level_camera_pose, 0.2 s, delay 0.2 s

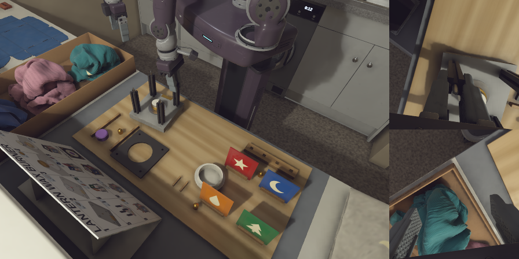R -271 514 909, 0 100 0, 56 0 -83, 94. L -39 589 682, 16 98 -8, -46 1 -89, 19. Base. Camera 720, 4 78 63, 100 -6 0
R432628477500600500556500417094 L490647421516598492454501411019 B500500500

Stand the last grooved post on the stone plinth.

L490647420516598492454501411034
